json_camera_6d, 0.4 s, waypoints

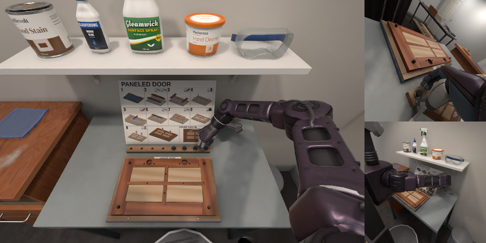R 109 112 680, 0 67 74, -86 37 -34, 24, tips 13 21 104, 20 58 105, 5 57 105, -8 34 56, -18 33 50. Base. Camera 620, 0 -67 -74
{"arm": {"position": [0.109, 0.112, 0.680], "rotation": [0.502, 0.643, -0.579, -0.865, 0.372, -0.336], "gripper": 0.024, "thumb": [0.013, 0.021, 0.104], "index": [0.020, 0.058, 0.105], "middle": [0.005, 0.057, 0.105], "ring": [-0.008, 0.034, 0.056], "little": [-0.018, 0.033, 0.050]}, "base": [0.000, 0.000, 0.000]}

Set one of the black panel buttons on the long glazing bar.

{"arm": {"position": [0.110, 0.118, 0.686], "rotation": [0.502, 0.643, -0.578, -0.865, 0.373, -0.336], "gripper": 0.024, "thumb": [0.013, 0.021, 0.104], "index": [0.020, 0.058, 0.105], "middle": [0.005, 0.057, 0.105], "ring": [-0.008, 0.034, 0.056], "little": [-0.018, 0.033, 0.051]}, "base": [0.000, 0.000, 0.000]}
